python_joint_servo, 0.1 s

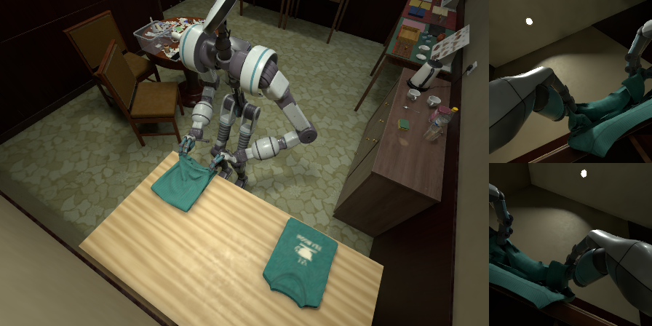R joints -18 13 -15 114 6 40 -4, 425 -90 865, 95 28 -17, 17 5 98, 0, tips 21 55 150, 33 71 153, 6 71 153. L joints -4 40 -41 115 -129 -57 138, 422 114 866, 95 -24 -18, -17 5 -98, 0, tips 8 -63 147, 30 -54 149, 7 -76 157. Torso joints 517. Base. Camera 980 610 2012, -50 -25 -83, -50 86 5
right.servo_j([-0.305, 0.232, -0.254, 1.990, 0.107, 0.703, -0.071])
right.gripper.move(0.000)
right.move_thumb(0.021, 0.055, 0.150)
right.move_index(0.033, 0.071, 0.153)
right.move_middle(0.006, 0.071, 0.153)
left.servo_j([-0.069, 0.702, -0.723, 2.003, -2.249, -0.990, 2.406])
left.gripper.move(0.000)
left.move_thumb(0.008, -0.063, 0.147)
left.move_index(0.030, -0.054, 0.149)
left.move_middle(0.007, -0.076, 0.157)
torso.move(0.517)
base.move(0.000, 0.000, 0.000)

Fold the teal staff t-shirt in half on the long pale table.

right.servo_j([-0.322, 0.233, -0.257, 1.976, 0.103, 0.731, -0.072])
right.move_thumb(0.027, 0.082, 0.136)
right.move_index(0.029, 0.049, 0.144)
right.move_middle(0.007, 0.061, 0.149)
left.servo_j([-0.073, 0.710, -0.737, 1.983, -2.270, -1.026, 2.435])
left.move_thumb(0.026, -0.086, 0.136)
left.move_index(0.029, -0.044, 0.143)
left.move_middle(0.007, -0.057, 0.148)
